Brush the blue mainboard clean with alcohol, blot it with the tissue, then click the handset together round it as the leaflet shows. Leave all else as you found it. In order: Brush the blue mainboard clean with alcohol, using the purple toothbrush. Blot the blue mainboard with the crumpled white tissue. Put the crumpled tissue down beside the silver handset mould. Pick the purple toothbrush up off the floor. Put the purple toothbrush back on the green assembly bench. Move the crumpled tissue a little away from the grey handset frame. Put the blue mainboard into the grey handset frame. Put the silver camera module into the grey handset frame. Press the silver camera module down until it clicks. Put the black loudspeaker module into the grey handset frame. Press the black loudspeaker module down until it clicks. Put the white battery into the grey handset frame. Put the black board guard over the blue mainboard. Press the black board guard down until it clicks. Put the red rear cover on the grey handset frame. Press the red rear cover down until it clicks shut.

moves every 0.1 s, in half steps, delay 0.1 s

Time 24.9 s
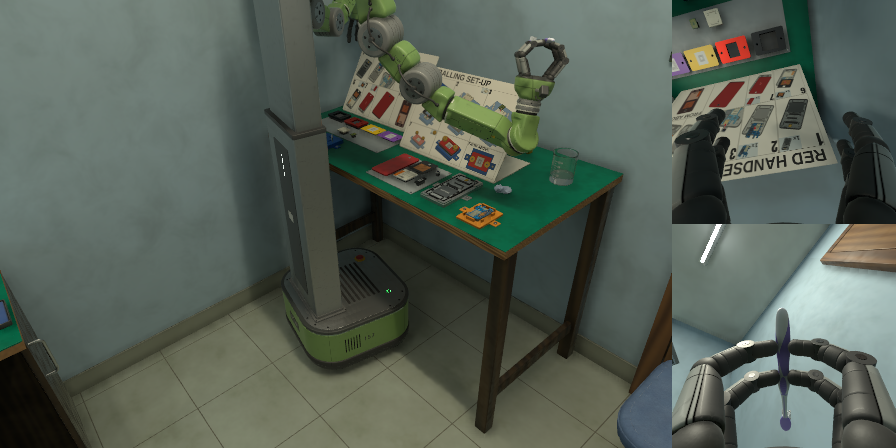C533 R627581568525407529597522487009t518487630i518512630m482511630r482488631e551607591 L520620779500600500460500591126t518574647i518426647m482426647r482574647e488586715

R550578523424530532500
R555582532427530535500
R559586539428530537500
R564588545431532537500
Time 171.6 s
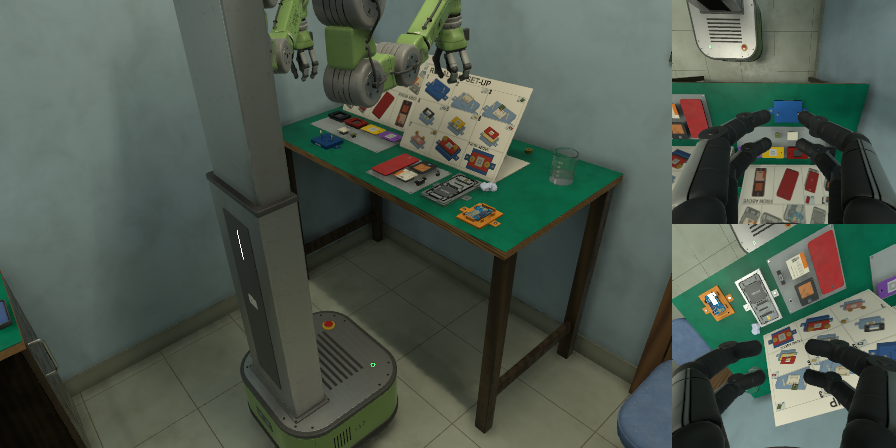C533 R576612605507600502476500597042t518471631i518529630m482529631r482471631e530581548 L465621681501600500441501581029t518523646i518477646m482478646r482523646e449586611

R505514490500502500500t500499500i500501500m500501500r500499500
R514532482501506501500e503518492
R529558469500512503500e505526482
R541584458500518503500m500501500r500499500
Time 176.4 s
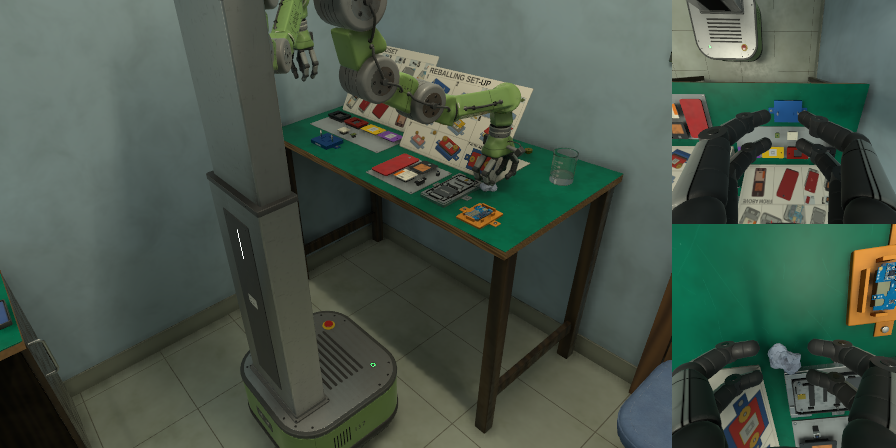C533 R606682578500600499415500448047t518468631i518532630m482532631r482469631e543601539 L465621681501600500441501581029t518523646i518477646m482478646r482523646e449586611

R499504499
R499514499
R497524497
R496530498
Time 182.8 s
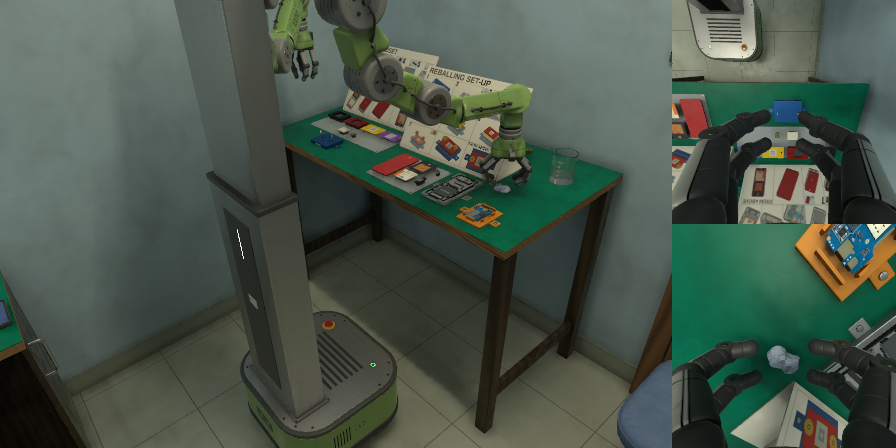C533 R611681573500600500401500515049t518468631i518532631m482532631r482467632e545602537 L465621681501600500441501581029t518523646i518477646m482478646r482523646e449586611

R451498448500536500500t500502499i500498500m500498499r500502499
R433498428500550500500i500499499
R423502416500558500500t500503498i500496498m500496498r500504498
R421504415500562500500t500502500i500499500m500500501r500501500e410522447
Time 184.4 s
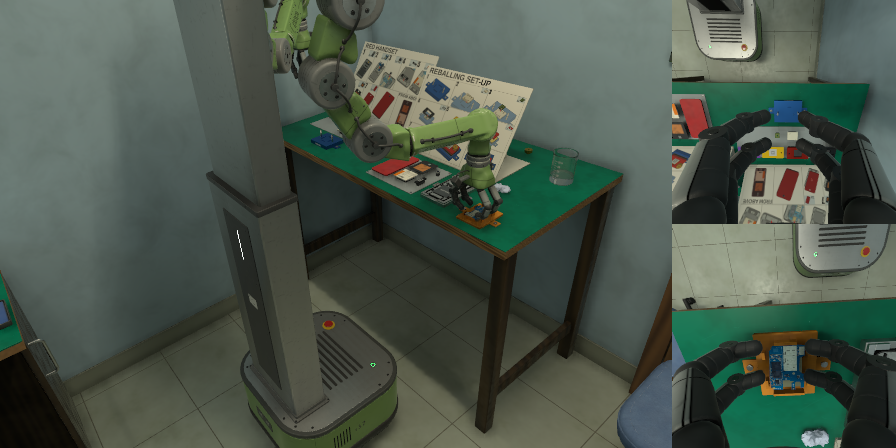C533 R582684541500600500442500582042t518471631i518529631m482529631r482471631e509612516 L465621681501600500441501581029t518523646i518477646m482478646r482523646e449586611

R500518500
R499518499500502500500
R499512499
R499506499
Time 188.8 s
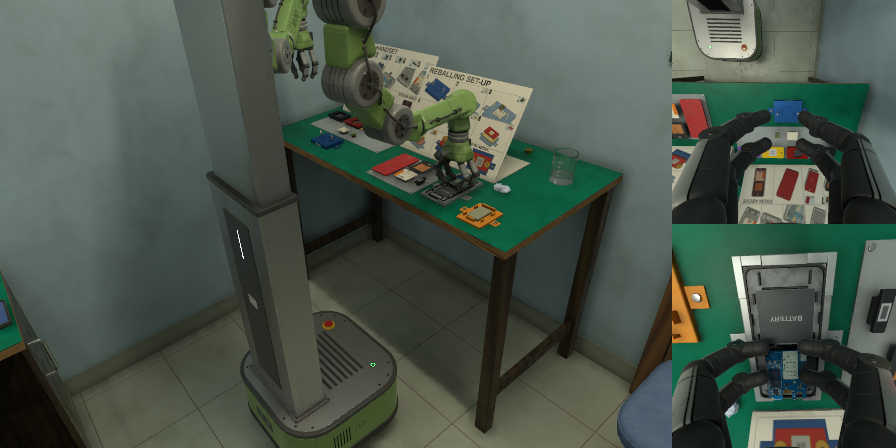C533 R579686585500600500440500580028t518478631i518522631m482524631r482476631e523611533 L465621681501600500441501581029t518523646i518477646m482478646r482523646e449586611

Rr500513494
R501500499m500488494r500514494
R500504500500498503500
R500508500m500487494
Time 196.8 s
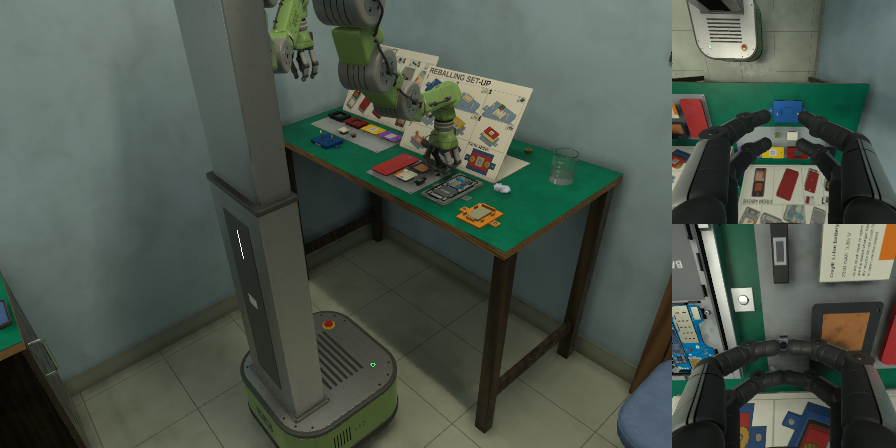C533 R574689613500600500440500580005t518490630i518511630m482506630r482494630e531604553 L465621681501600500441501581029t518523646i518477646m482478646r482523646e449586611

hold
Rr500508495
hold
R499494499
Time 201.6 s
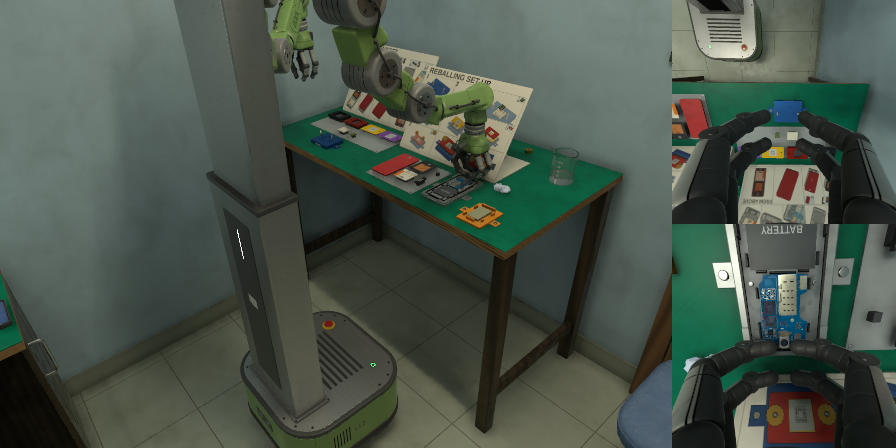C533 R593687597500600500440500580012t518486631i518514631m482513630r482487631e538604546 L465621681501600500441501581029t518523646i518477646m482478646r482523646e449586611

Rt500504500i500495500m500496500r500505500
Rt500504500i500495500m500495500r500505500
Ri500495500r500505500
R499500499t500504500i500495500m500495500r500504500
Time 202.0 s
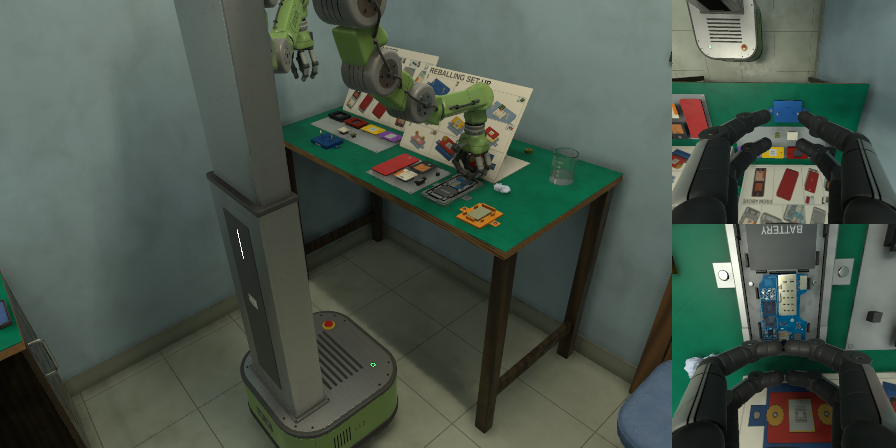C533 R593687597500600500440500580002t518491631i518509631m482509630r482492631e538604546 L465621681501600500441501581029t518523646i518477646m482478646r482523646e449586611

R497506497t500500499i500498499m500499499r500502499
R496512498t500503498i500495497m500495497r500505497
R497518497i500495497m500495497r500506497
R496524496t500505498i500492496m500492496r500508495
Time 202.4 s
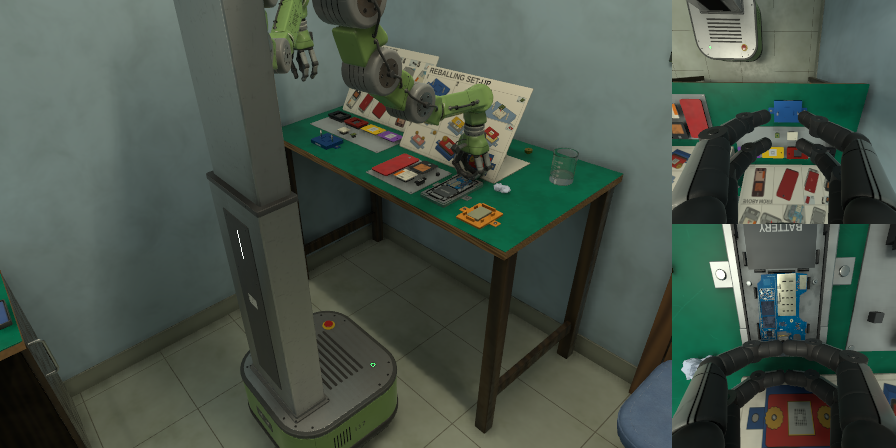C533 R593688597500600500440500580000t518493629i518506630m482507630r482494631e538604546 L465621681501600500441501581029t518523646i518477646m482478646r482523646e449586611

R496526496t500505498i500492496m500491495r500509495
R495528494
R495528494
Rm500492496
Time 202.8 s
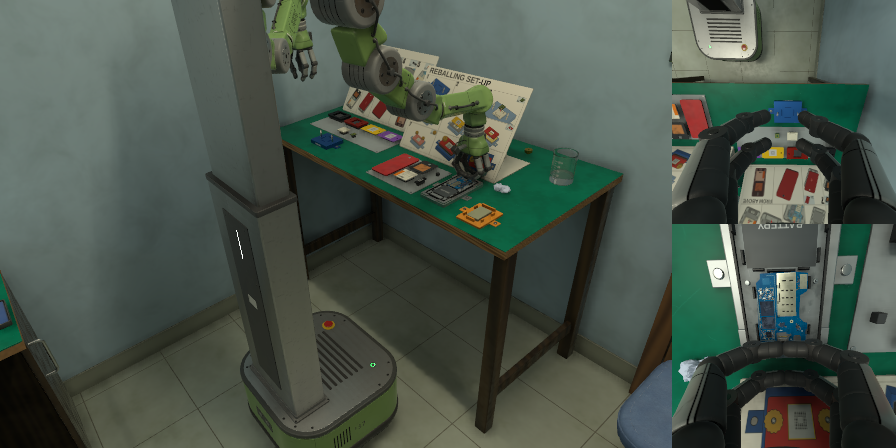C533 R593688597501600500440500580000t518493627i518506627m482506630r482495630e539603547 L465621681501600500441501581029t518523646i518477646m482478646r482523646e449586611

hold
hold
R495516494t500504501i500494500m500494496r500507496
R493504493t500498503i500500502m500500499r500500498
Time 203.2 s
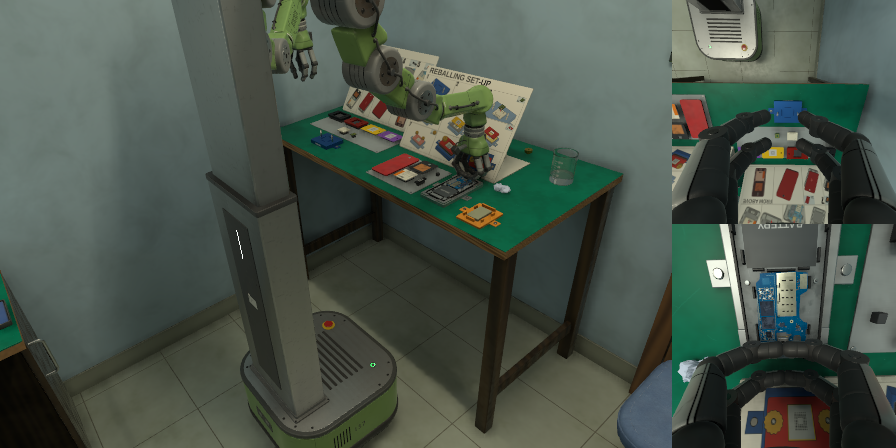C533 R593688597500600500440500580000t518494627i518506627m482506630r482495630e540603547 L465621681501600500441501581029t518523646i518477646m482478646r482523646e449586611

R485488495t500493503i500508503m500507500r500492500
R469472495t500490503i500511503m500509501r500489501
R443464500m500508501r500491501
R415472501
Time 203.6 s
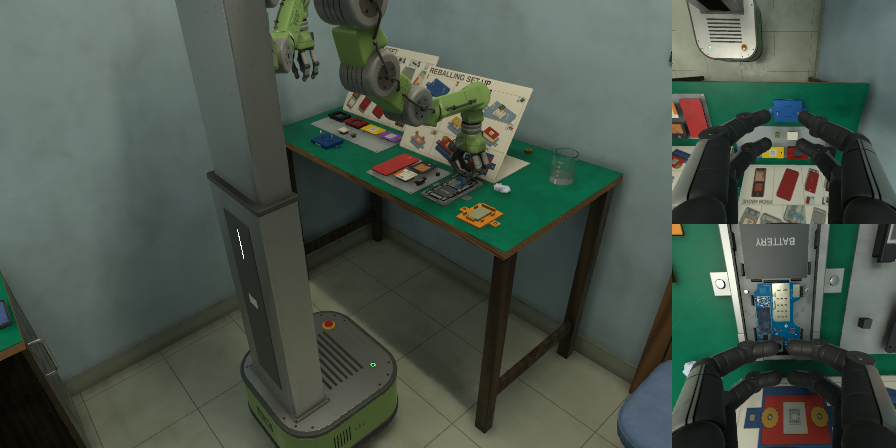C533 R590685597500600500440500580011t518486631i518513630m482512630r482487631e536605545 L466621681500600500441501581029t518523646i518477646m482478646r482523646e449586611

R397484501t500499500i500502500
R392494502m500501500
R395504505
R402508504
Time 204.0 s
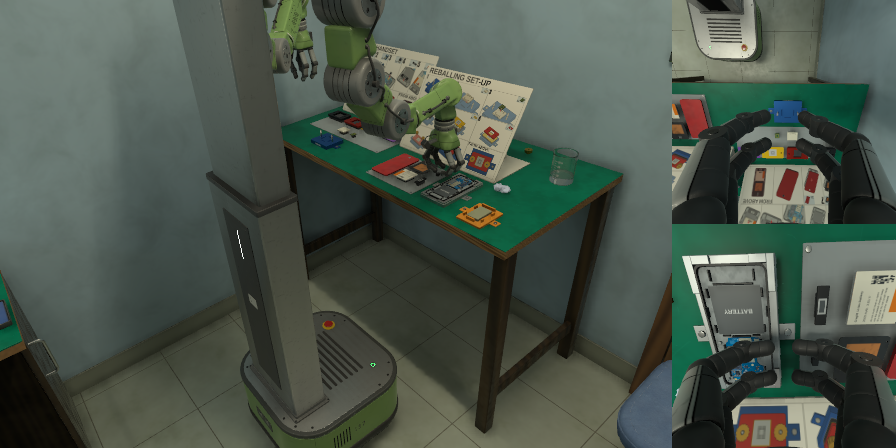C533 R569682597501600500440500580017t518484631i518516631m482516631r482484631e523610538 L465621681501600500441501581029t518523646i518477646m482478646r482523646e449586611

R422508503
R449504500
R475502499
hold
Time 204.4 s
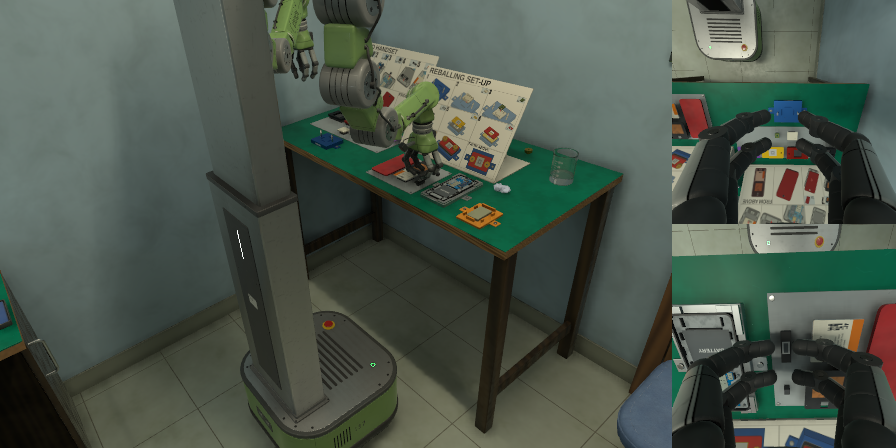C533 R554683598501600500440501580017t518484631i518516631m482516631r482484631e515613533 L465621681501600500441501581029t518523646i518477646m482478646r482523646e449586611

R499500499
hold
hold
R500504497
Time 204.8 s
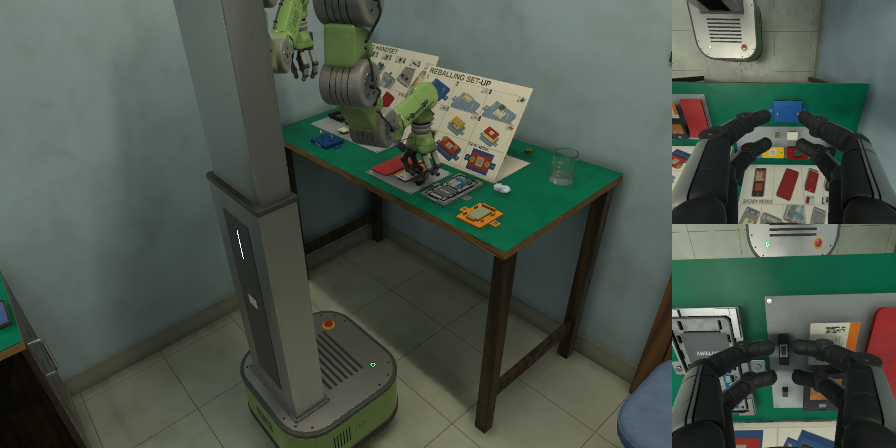C533 R554683598500600500440500580017t518484631i518516631m482516631r482484631e514613532 L465621681501600500441501581029t518523646i518477646m482478646r482523646e449586611

R499508499
R499512499
R499516499
R500518497
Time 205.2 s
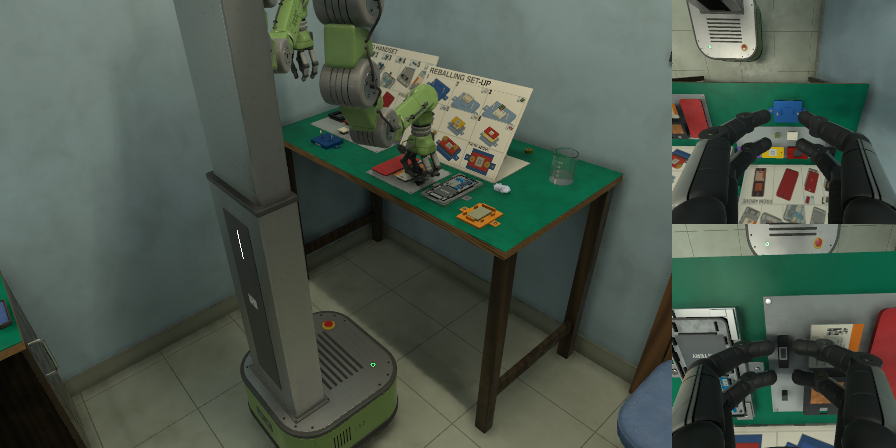C533 R554685598500600500440500580017t518484631i518516631m482516631r482484631e515613533 L465621681501600500441501581029t518523646i518477646m482478646r482523646e449586611

R500516497
R500512497
hold
R497502497
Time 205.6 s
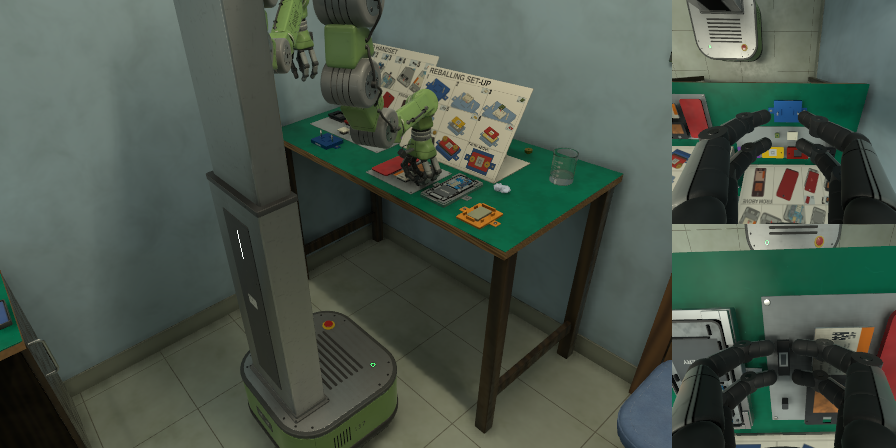C533 R554689598500600500440500580017t518484631i518516631m482516631r482484631e515613533 L465621681501600500441501581029t518523646i518477646m482478646r482523646e449586611

R499500499
hold
hold
Rt500506500i500495500m500495500r500505500
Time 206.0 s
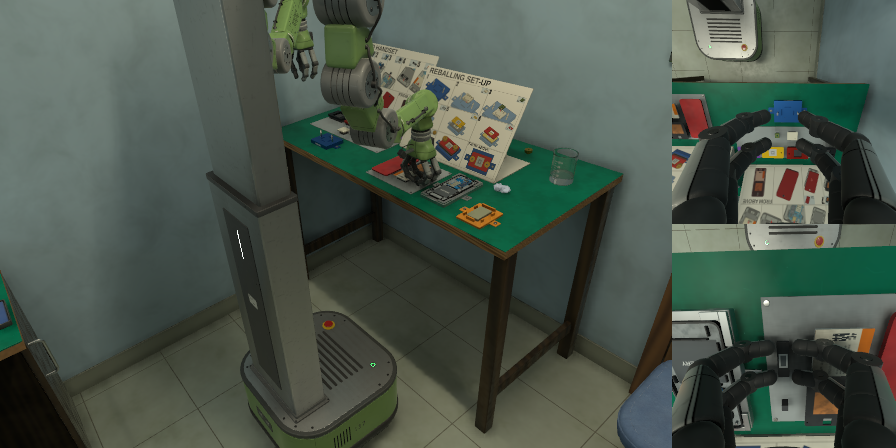C533 R554689598500600500440500580017t518484631i518516631m482516631r482484631e515613533 L465621681501600500441501581029t518523646i518477646m482478646r482523646e449586611

hold
Ri500495500m500495500r500505500
Rt500499500i500499500
Rt500501499i500496498m500497498r500504498
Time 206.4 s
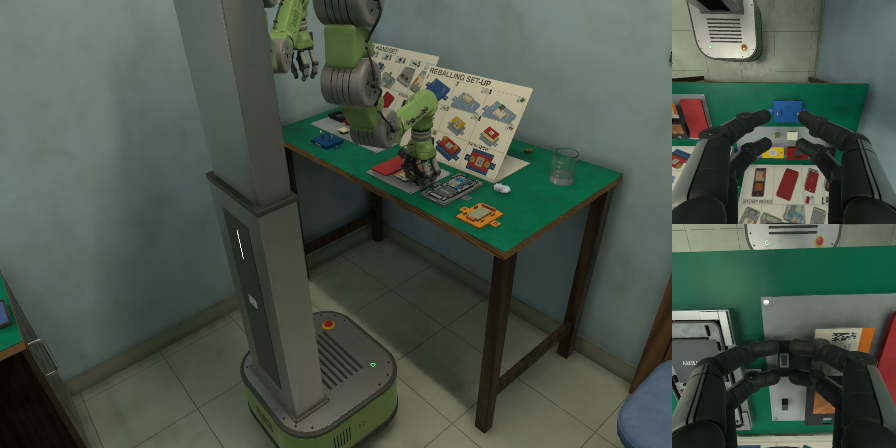C533 R554689598500600500440500580009t518488631i518513631m482512631r482488632e515613533 L465621681501600500441501581029t518523646i518477646m482478646r482523646e449586611

Rt500503497i500494496m500494496r500506496
hold
Ri500496498m500495497
Ri500495498m500494497r500506497
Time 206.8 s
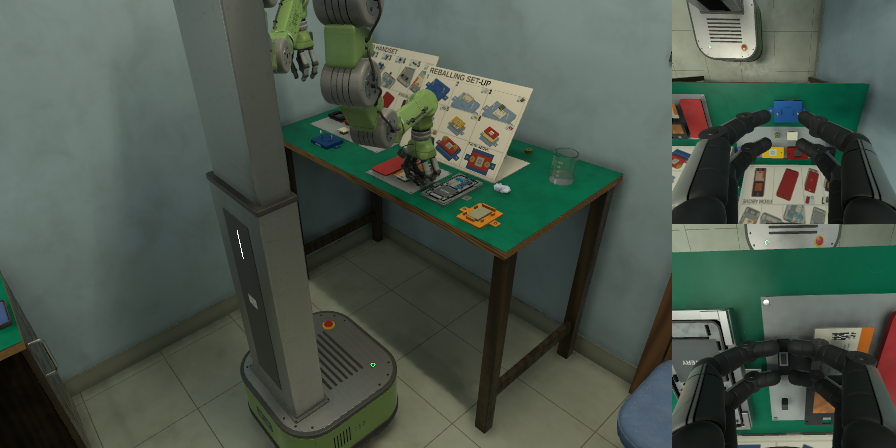C533 R554689599500600500440500580008t518488630i518512630m482512630r482488631e515613533 L465621681501600500441501581029t518523646i518477646m482478646r482523646e449586611

Rt500504498i500494497m500493496r500507496
Ri500493497r500508496
R500498497
R500492497
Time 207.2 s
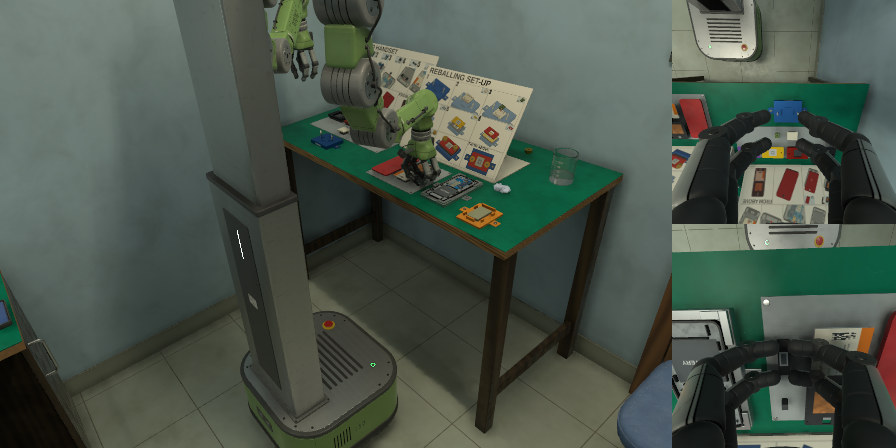C533 R554689598500600500440500580008t518488630i518512630m482512630r482488631e515613533 L465621681501600500441501581029t518523646i518477646m482478646r482523646e449586611

R500482494500506500500
R502474487500516500500
R507474478500536500500
R510482467500558500500
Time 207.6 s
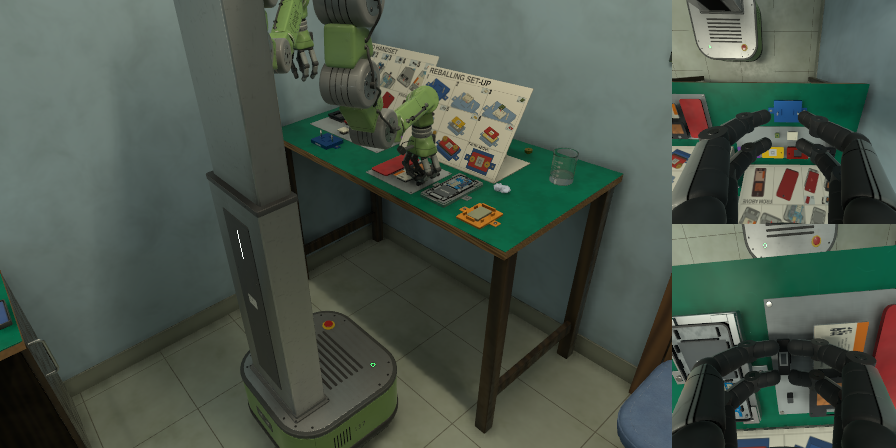C533 R554686597500600500444500583008t518488630i518512630m482512630r482488631e514613532 L465621681501600500441501581029t518523646i518477646m482478646r482523646e449586611

R512492457500574500500
R514496453500582500500
R516498451500584500500
R517500450500586500500
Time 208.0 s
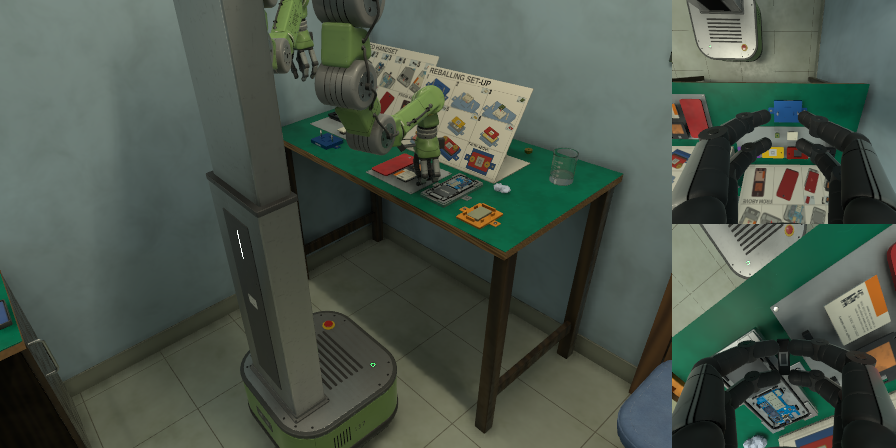C533 R557683590500600500490500599008t518488630i518512630m482512630r482488631e512614527 L465621681501600500441501581029t518523646i518477646m482478646r482523646e449586611

R514502450500586500500
R516500451500586500500
R514502455499580499500
R512506460499568499500
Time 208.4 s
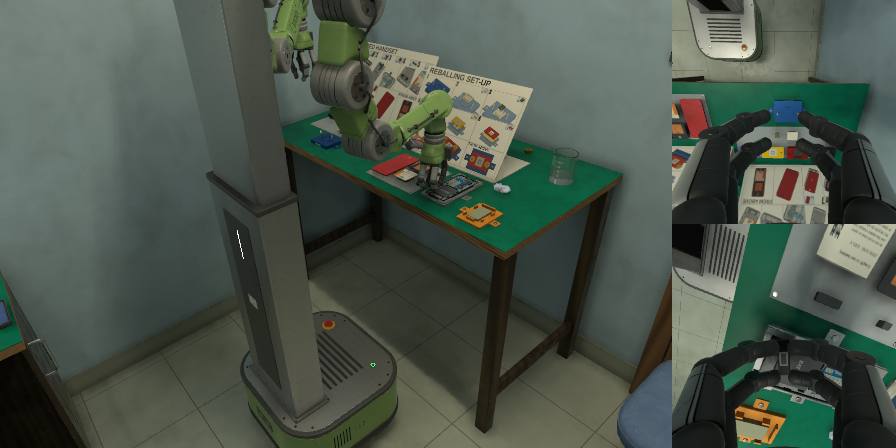C533 R560683580500600501550500587008t518488630i518512630m482512630r482488631e510616521 L465621681501600500441501581029t518523646i518477646m482478646r482523646e449586611

R507510469500550500500
R504510483500530500500
R502508493500514500500
hold
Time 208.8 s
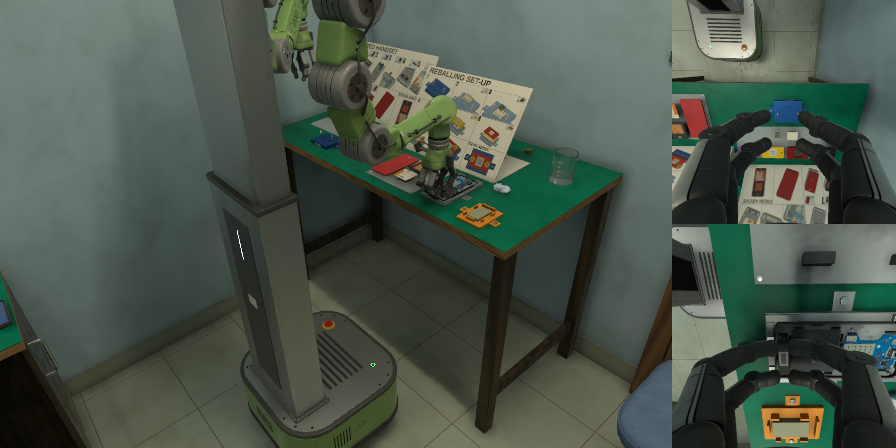C533 R562686573500600500579500561008t518488630i518512630m482512630r482488631e508616519 L465621681501600500441501581029t518523646i518477646m482478646r482523646e449586611

hold
hold
R500502497
R499506496500502500500
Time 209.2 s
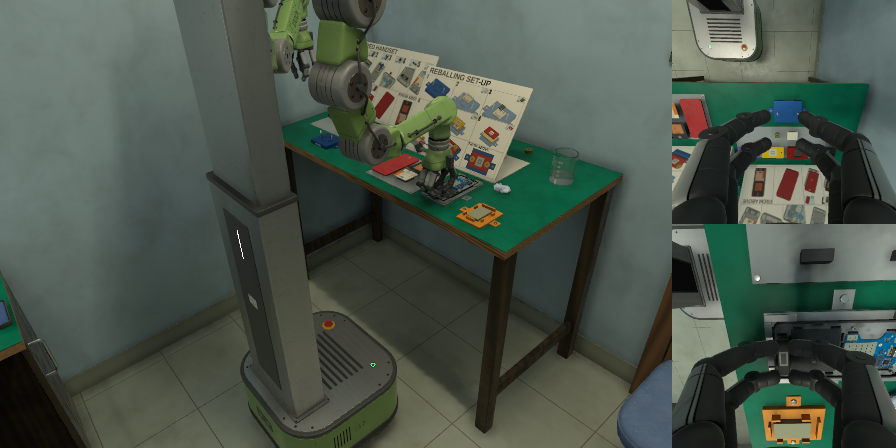C533 R562686573500600500580500560008t518488630i518512630m482512630r482488631e508617519 L465621681501600500441501581029t518523646i518477646m482478646r482523646e449586611

R499510496
R497510497500502500500
R499508499
R499506499
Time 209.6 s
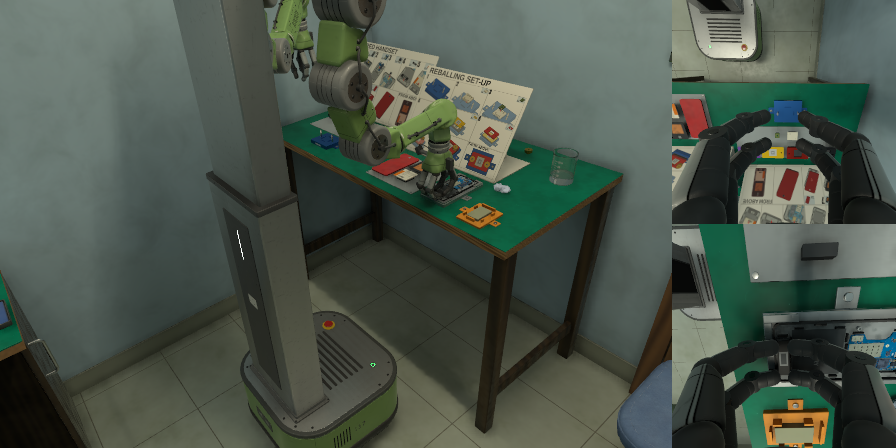C533 R562688573500600500581500559008t518488630i518512630m482512630r482488631e508617519 L465621681501600500441501581029t518523646i518477646m482478646r482523646e449586611

hold
hold
Rt500502499i500496498m500496498r500504498
Rt500499500i500499500m500499500r500501500
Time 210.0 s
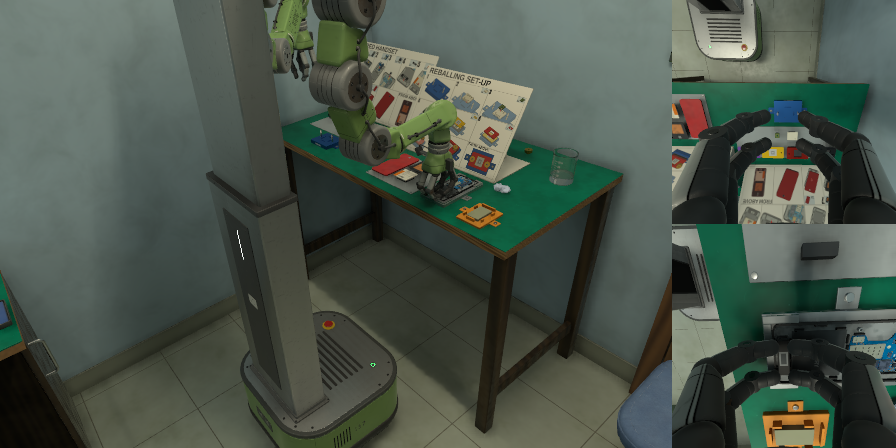C533 R562688573500600500581500559008t518488630i518512630m482512630r482488631e508617519 L465621681501600500441501581029t518523646i518477646m482478646r482523646e449586611

Ri500501500m500501500r500499500
Rt500498500i500502500m500502500r500498500
Rt500497500i500503500m500503500r500497500
Ri500503500m500503500r500497500
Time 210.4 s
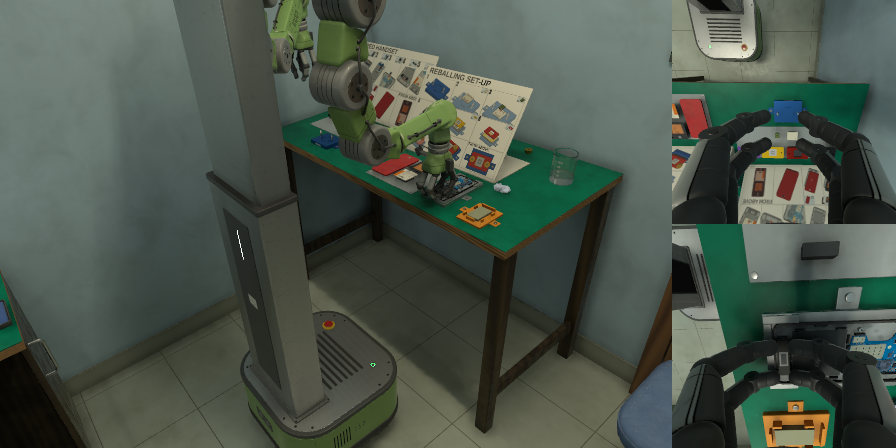C533 R562688573500600500581500559009t518487630i518512630m482512630r482488631e508617519 L465621681501600500441501581029t518523646i518477646m482478646r482523646e449586611

Rt500498500r500497500
hold
R500498497
R500494497r500498501
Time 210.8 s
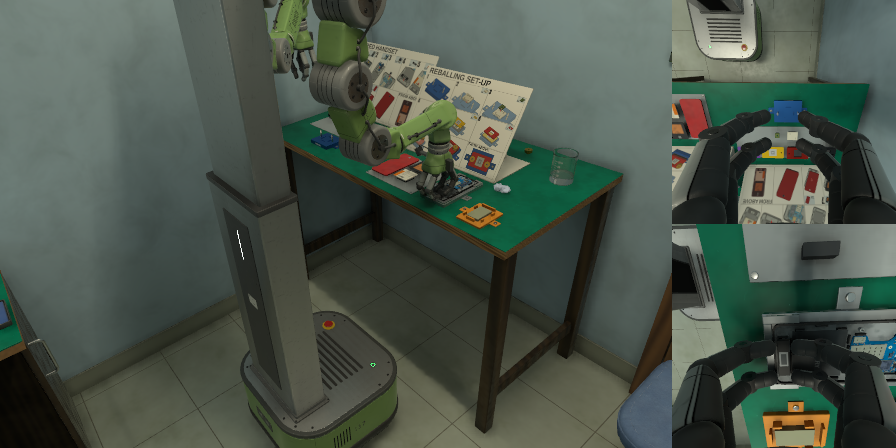C533 R562688573500600500581500559014t518485630i518515630m482515630r482485630e508617519 L465621681501600500441501581029t518523646i518477646m482478646r482523646e449586611

R499492499
R499490499r500500501
R499492499r500501500
hold
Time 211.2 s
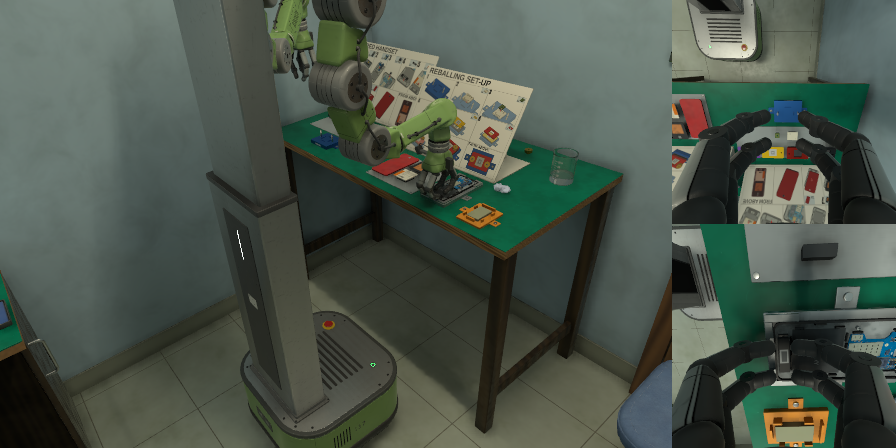C533 R562687573500600500581500559015t518484630i518515630m482515630r482483631e508617519 L465621681501600500441501581029t518523646i518477646m482478646r482523646e449586611

hold
hold
Rt500505500i500495500m500495500r500505499
hold
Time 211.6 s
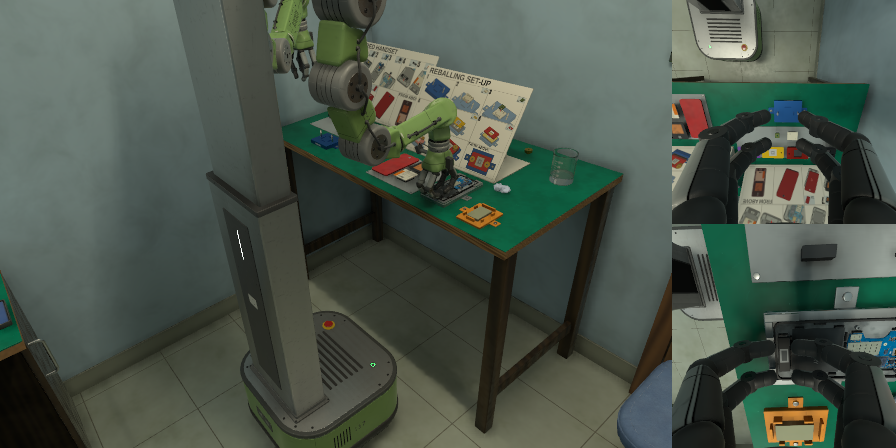C533 R562687573500600500581500559015t518484630i518515630m482515630r482484631e508617519 L465621681501600500441501581029t518523646i518477646m482478646r482523646e449586611

Rm500495500r500505500
Rt500503500i500495500m500495500r500505500
Rt500503500i500495500m500495500r500505500
Rt500503500i500495500m500495500r500505500
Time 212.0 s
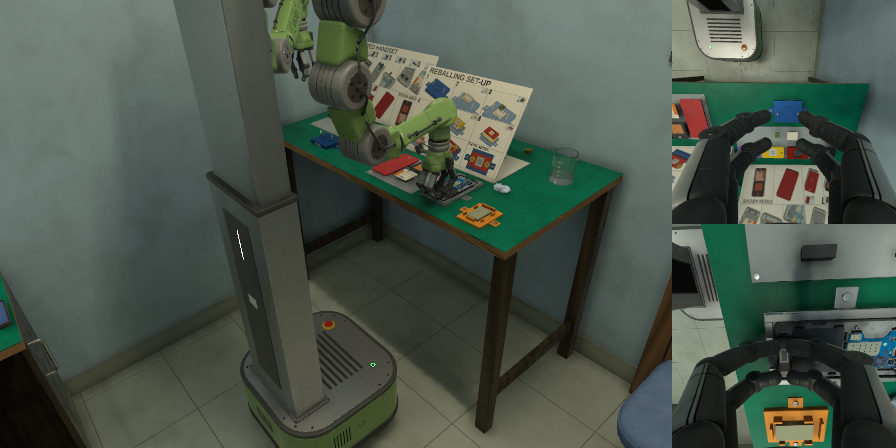C533 R562687573500600500581500559004t518490630i518509630m482509631r482491631e508617519 L465621681501600500441501581029t518523646i518477646m482478646r482523646e449586611

Rt500504500i500496500m500496500r500505500
Rt500504500m500497500
R499502499t500500499i500499499m500498499r500501499
R499508499t500502498i500495497m500495497r500504497
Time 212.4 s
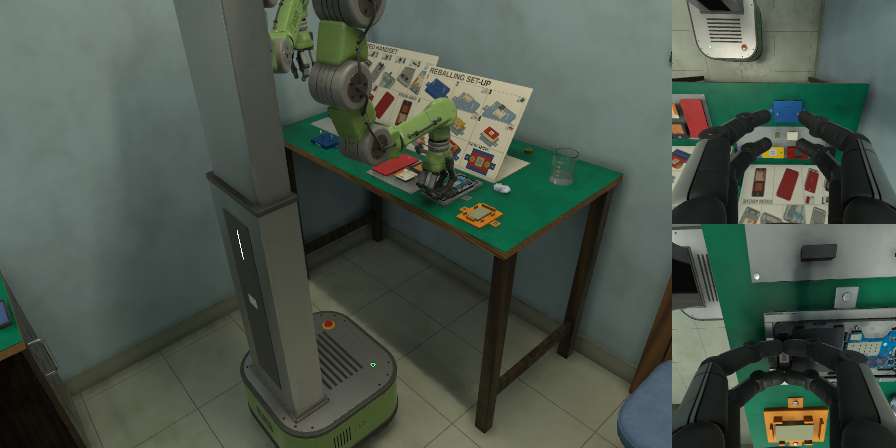C533 R562687573500600500581500559000t518493631i518506631m482507632r482494632e508617519 L465621681501600500441501581029t518523646i518477646m482478646r482523646e449586611

R499516499r500505497
R499522499t500502499i500495498
R496526496t500503499i500495498m500494498r500506498
R496528496t500505498i500493496m500492496r500509496
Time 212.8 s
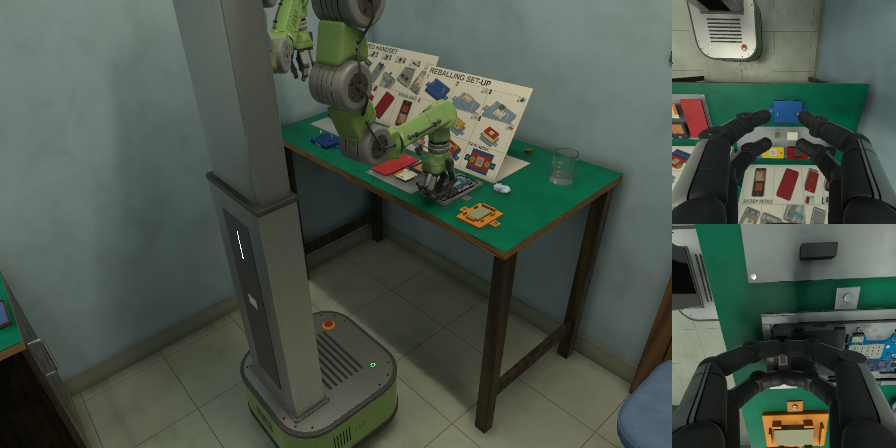C533 R562688573501600500581499559000t518493629i518505629m482505630r482494629e508617519 L465621681501600500441501581029t518523646i518477646m482478646r482523646e449586611

R496530496i500492496m500491496r500510496
hold
R496530496
Rt500505499
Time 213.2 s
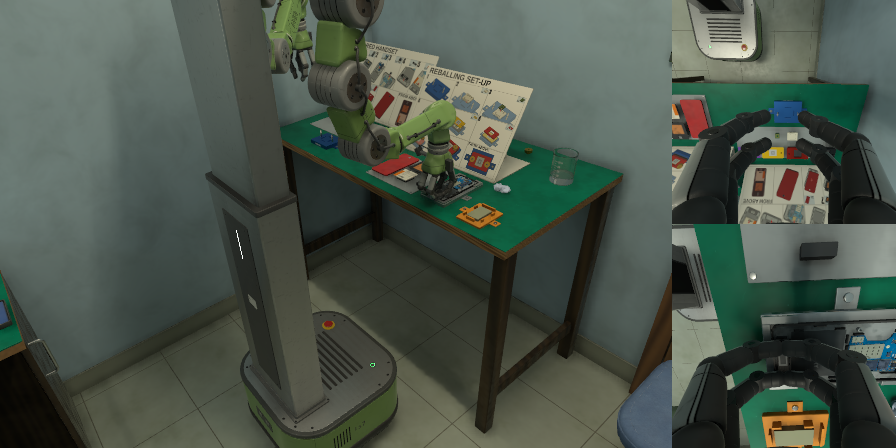C533 R562689573501600501581499559000t518493628i518504629m482506629r482494629e508617519 L465621681501600500441501581029t518523646i518477646m482478646r482523646e449586611

hold
R496524496t500502500i500495498m500494498r500506498
R496512496t500490504i500509504m500508503r500493503
R494496500499494501500t500477506i500525506m500524506r500477506
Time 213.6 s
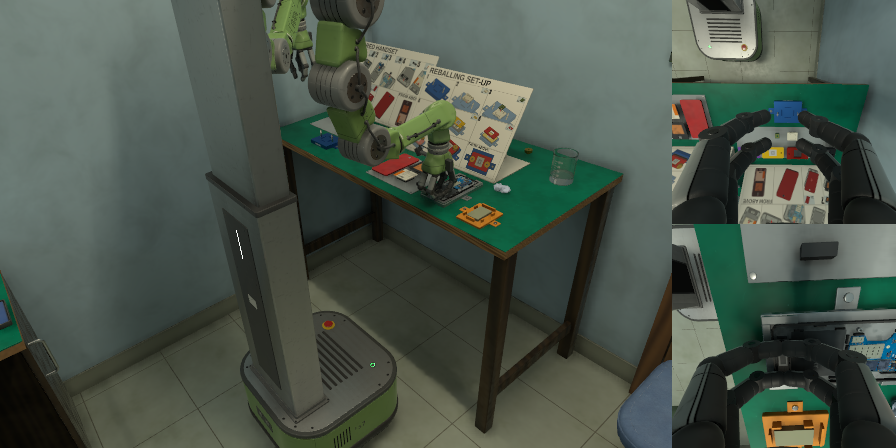C533 R562688573501600501581499559000t518493628i518504628m482506629r482494629e508617519 L465621681501600500441501581029t518523646i518477646m482478646r482523646e449586611

R490474509499484501500t500473506i500530506m500529506r500471506
R481464527500462500500t500477504i500529504m500529504r500472504
R472468549500436500500t500490501i500514501m500514501r500486501
R462480563500418500500t500497500i500505500m500504500r500496500
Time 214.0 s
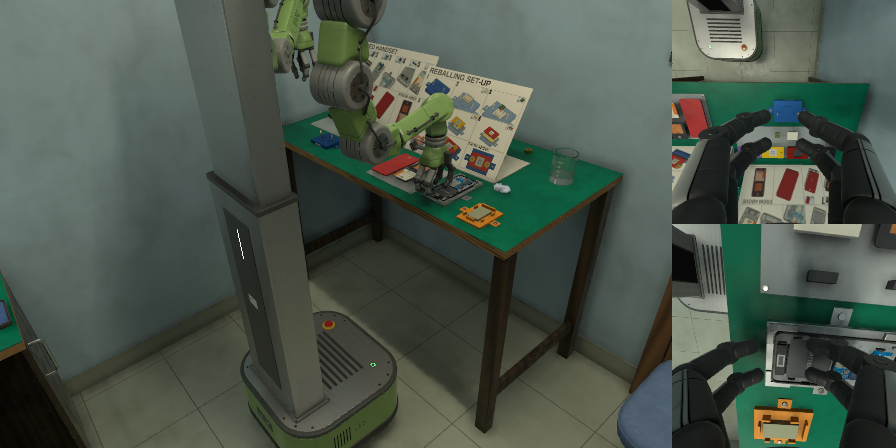C533 R560684577500600500568500573052t518466635i518534635m482534635r482466635e508616519 L465621681500600500441501581029t518523646i518477646m482478646r482523646e449586611

R460486573500408500500
R462492574501406501500t500501500i500499500
R462498577501404501500
R462504574501406501500
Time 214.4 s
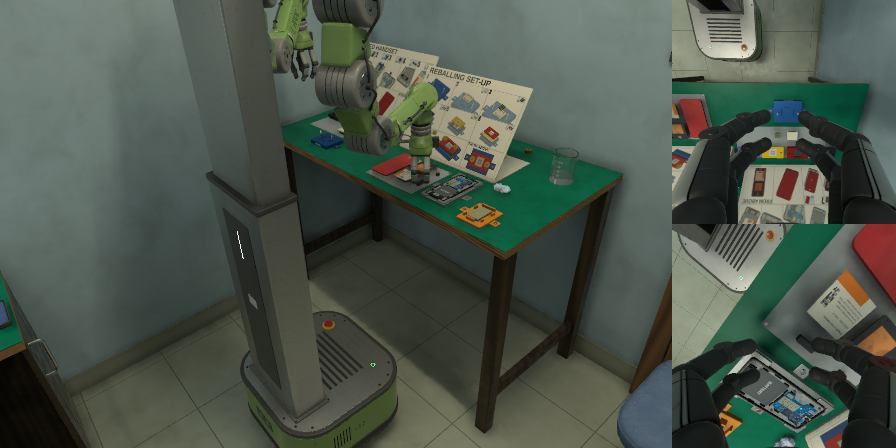C533 R553681591501600500517500599055t518465635i518536635m482535635r482464635e511615526 L465621681501600500441501581029t518523646i518477646m482478646r482523646e449586611

R462506571500408500500
R465504560501420501500
R473502545501440501500
R484502525501464501500
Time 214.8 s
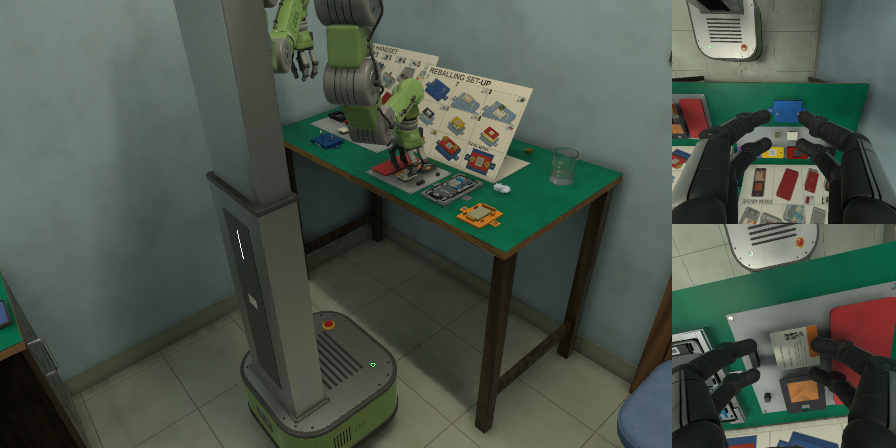C533 R544683607500600499449501586054t518465635i518535635m482535635r482465635e513613536 L465621681501600500441501581029t518523646i518477646m482478646r482523646e449586611

R492500509
R500500500501496499500
R501498499501500499500
hold
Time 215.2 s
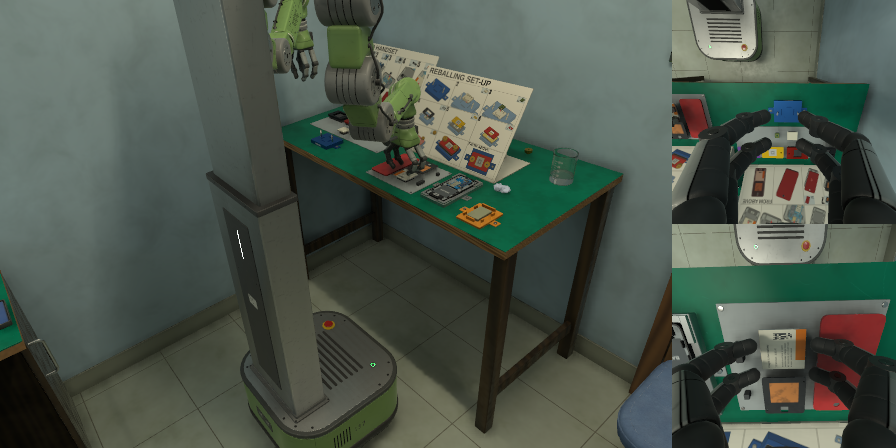C533 R543683610501600500439501580054t518465635i518535635m482535635r482465635e514612539 L465621681501600500441501581029t518523646i518477646m482478646r482523646e449586611

R500502497
R500506497
R502510496
R502514496
